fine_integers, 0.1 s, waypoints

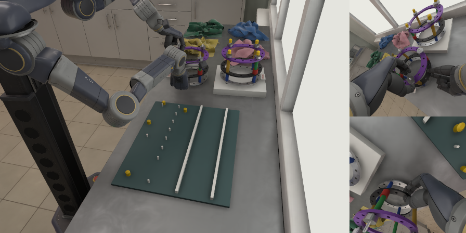R 495 211 52, 12 94 -31, -4 -31 -95, 0, tips 15 39 123, 23 54 125, 6 53 126, -10 43 56, -22 42 51. L 443 246 148, 0 -1 -100, -79 -62 0, 35, tips 15 -22 124, 23 -72 125, 6 -72 125, -10 -40 66, -21 -39 60. Base. Camera 548 -823 641, -9 78 -62, 100 8 -4
49532,21104,5210,-18813,1142,-865,0,1454,3924,12343,2297,5356,12520,602,5254,12572,-1004,4348,5556,-2204,4165,5059,44326,24591,14819,28186,-13738,127,3497,1503,-2190,12444,2333,-7151,12508,637,-7223,12513,-1027,-4047,6593,-2130,-3892,5968,0,0,0

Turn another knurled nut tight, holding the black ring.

49483,21132,5250,-18860,1224,-878,0,1566,6422,11237,2194,4464,12202,400,2808,10734,-1034,4286,5579,-2171,4164,5053,44363,24562,14109,30490,-7552,-26,3491,1525,-2217,12451,2331,-7197,12508,636,-7263,12581,-1032,-4081,6516,-2141,-4018,5804,-3,-2,3
